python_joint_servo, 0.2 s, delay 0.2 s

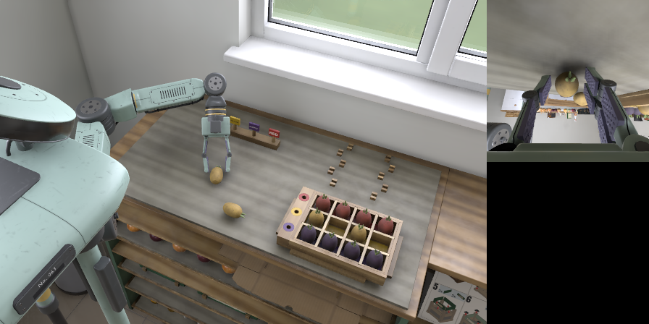R joints -42 93 85 92 43 101 -86, 622 -121 40, -61 -33 -72, 48 -88 0, 50. Torso joints 561. Base. Camera -210 -618 1014, 64 31 -70, 44 -90 0
arm.servo_j([-0.733, 1.627, 1.479, 1.608, 0.742, 1.768, -1.493])
arm.gripper.move(0.050)
torso.move(0.561)
base.move(0.000, 0.000, 0.000)

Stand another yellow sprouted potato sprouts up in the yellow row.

arm.gripper.move(0.026)
